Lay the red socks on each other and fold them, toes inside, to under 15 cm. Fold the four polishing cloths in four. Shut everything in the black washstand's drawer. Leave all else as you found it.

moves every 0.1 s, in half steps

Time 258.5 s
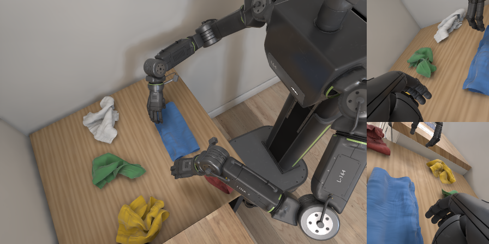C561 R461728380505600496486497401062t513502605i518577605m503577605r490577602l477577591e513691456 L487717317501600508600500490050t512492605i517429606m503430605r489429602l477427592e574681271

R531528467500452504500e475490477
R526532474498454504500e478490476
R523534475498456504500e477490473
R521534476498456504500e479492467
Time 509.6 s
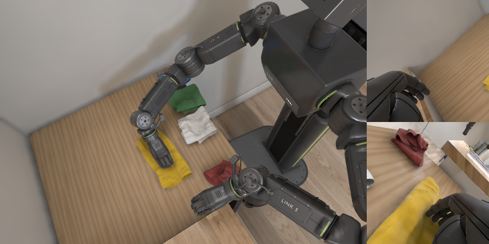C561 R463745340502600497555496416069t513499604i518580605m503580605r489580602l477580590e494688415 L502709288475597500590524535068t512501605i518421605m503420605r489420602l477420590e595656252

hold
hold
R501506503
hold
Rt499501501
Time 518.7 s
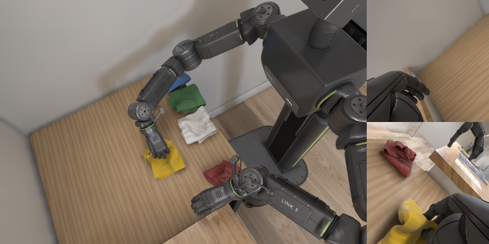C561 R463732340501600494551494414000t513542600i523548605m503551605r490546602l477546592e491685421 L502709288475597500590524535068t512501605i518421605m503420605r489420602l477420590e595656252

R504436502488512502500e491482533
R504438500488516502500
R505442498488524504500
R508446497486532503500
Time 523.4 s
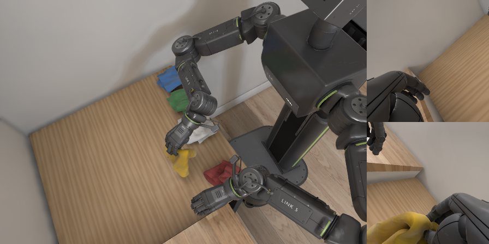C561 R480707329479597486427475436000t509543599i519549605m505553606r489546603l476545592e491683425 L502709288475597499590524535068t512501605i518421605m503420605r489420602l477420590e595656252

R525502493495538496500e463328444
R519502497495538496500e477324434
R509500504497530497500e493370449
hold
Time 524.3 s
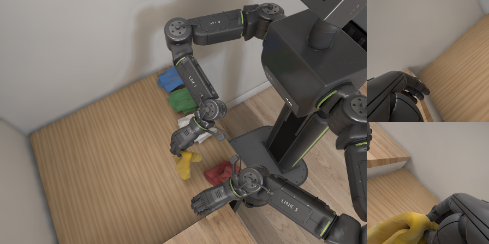C561 R483707329479597488415475453000t509543599i519549605m505553606r489546603l476545592e486655415 L502709288475597500590524535068t512501605i518421605m503420605r489420602l477420590e595656252

hold
R498500499 B498500500
R496498498 B497499500
R494498498 B496499500
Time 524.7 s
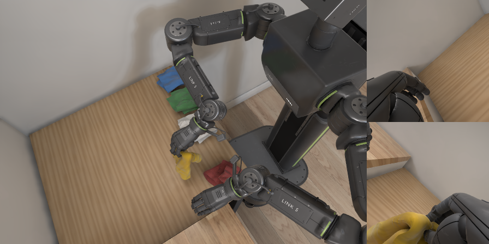C561 R483708328479597488415476453000t509543599i519549605m505553606r489546603l476545592e487655415 L503709288475597500591524535068t512501605i518421605m503420605r489420602l477420590e595656253

R493498497 B495499500
R487498495 B494498500
R486498492 B493498500
R482498491 B491498500
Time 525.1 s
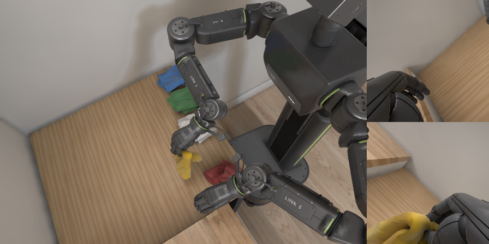C561 R484707329479597488415476453000t509543599i519549605m505553606r489546603l476545592e489655416 L505709290475597500590524535068t512501605i518421605m503420605r489420602l477420590e597656254

R481498488 B490498500
R480498485 B490497500
R478498485 B489497500
R473498482 B488497500
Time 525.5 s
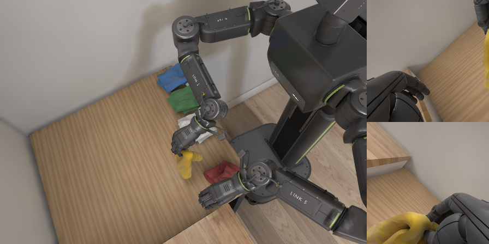C561 R484708329479597488415476452000t509543599i519549605m505553606r489546603l476545592e493655418 L509709293475597500590524535068t512501605i518421605m503420605r489420602l477420590e601656257

R473498482 B487497500
R472498480e503496482 B486497500
R470498479 B486496500
R468498478 B486496500
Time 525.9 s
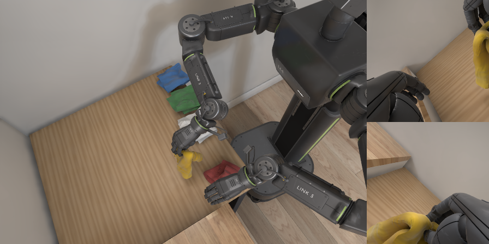C561 R484707329479597488415476453000t509543599i519549605m505553606r489546603l476545592e498655419 L514709296474597500590524535068t512501605i518421605m503420605r489420602l477420590e606656261

R466498477 B485496500
R466498477 B484496500
R467496475 B484496500
R467496475 B484496500
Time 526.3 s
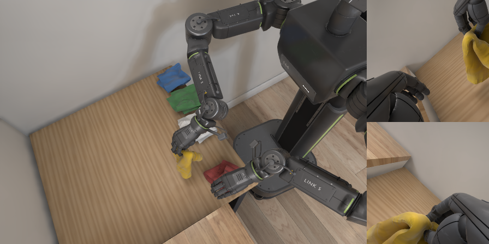C561 R484708329479597488415476453000t509543599i519549605m505553606r489546603l476545592e504655421 L518709300475597500590524535068t512501605i518421605m503420605r489420602l477420590e612656265

R465498475 B483496500
R462500476 B483496500
R464500477 B484496500
R464498477 B484496500
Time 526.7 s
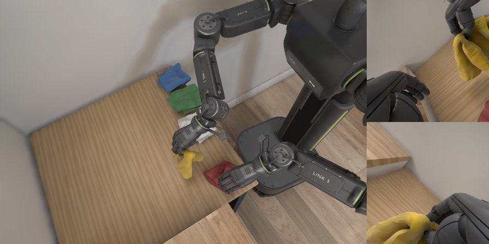C561 R485707329479597488415476453000t509543599i519549605m505553606r489546603l476545592e511656421 L525709305475597500590524535068t512501605i518421605m503420605r489420602l477420590e618656269

R464498477e509500467 B484496500
R467498475 B484496500
R466496477 B485496500
R468498478 B485496500
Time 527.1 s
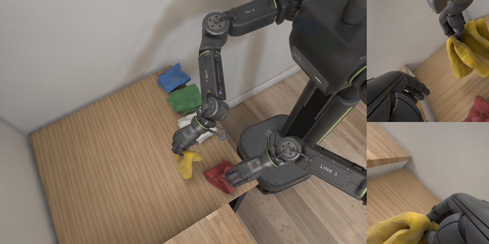C561 R485707329479597488415476453000t509543599i519549605m505553606r489546603l476545592e519657421 L531709309475597500590524535068t512501605i518421605m503420605r489420602l477420590e623656274

R468498478 B486496500
R470498479 B486497500
R471498481 B487497500
R473498480 B488497500
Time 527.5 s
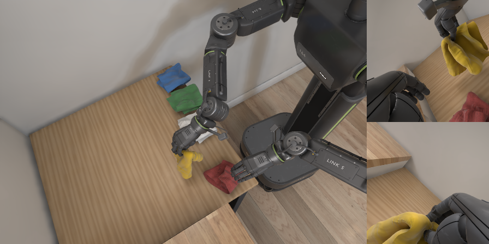C561 R484708329479597488415476452000t509543599i519549605m505553606r489546603l476545592e526658420 L536709313475597500590524535068t512501605i518421605m503420605r489420602l477420590e628656277

R475498483 B489497500
R476498486 B489497500
R477498486 B490497500
R481498488 B491498500
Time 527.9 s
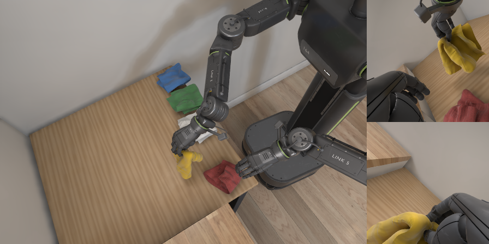C561 R484708329479597488415476452000t509543599i519549605m505553606r489546603l476545592e531659419 L540709316475597500590524535068t512501605i518421605m503420605r489420602l477420590e632656280

R483498489 B492498500
R487498490 B494498500
R488498493 B495499500
R489498495 B496499500
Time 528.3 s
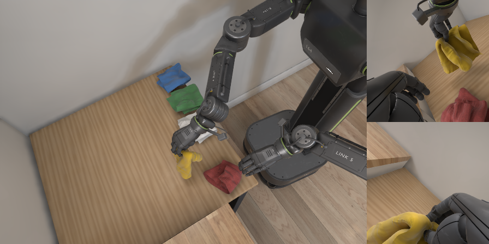C561 R484707329479597488415476453000t509543599i519549605m505553606r489546603l476545592e536660418 L542709318475597500590524535068t512501605i518421605m503420605r489420602l477420590e635656282

R493498497 B497499500
B498500500
R499498502
hold
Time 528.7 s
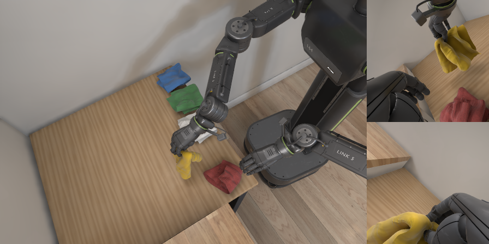C561 R484707329479597488415476453000t509543599i519549605m505553606r489546603l476545592e537660417 L543709318475597500590524535068t512501605i518421605m503420605r489420602l477420590e636656283

hold
hold
hold
R502500505499500502500
